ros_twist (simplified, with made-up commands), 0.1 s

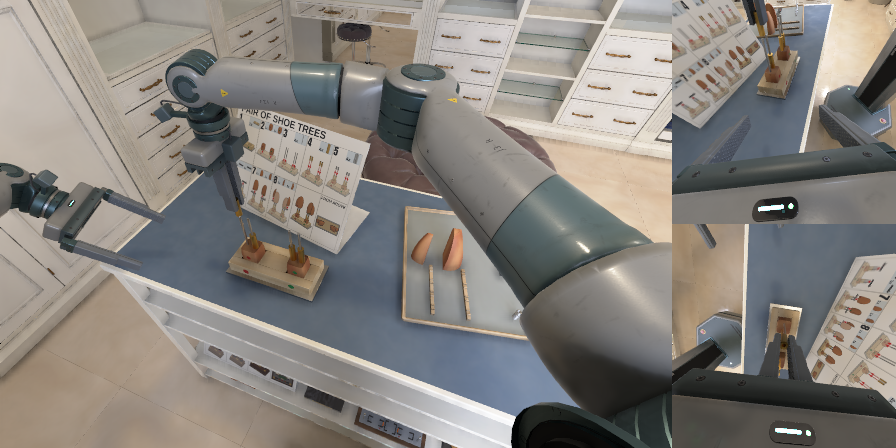R 685 13 218, 0 0 -100, 77 -64 0, 13. L 721 221 134, -24 -75 -62, -95 30 0, 128. Base. Head -19 46. Camera 134 -25 680, 65 -23 -72, -33 -95 0

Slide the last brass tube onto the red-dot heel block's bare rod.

right_twist: {linear: {x: 0.010, y: -0.001, z: -0.016}, angular: {x: 0.00, y: 0.00, z: 0.00}}
right_gripper: {position: 0.007}
left_twist: {linear: {x: 0.000, y: 0.000, z: 0.000}, angular: {x: 0.00, y: 0.00, z: 0.00}}
left_gripper: {position: 0.128}
cmd_vel: {linear: {x: 0.000, y: 0.000}, angular: {z: 0.00}}
head: {pan: 0.00, tilt: 0.00}
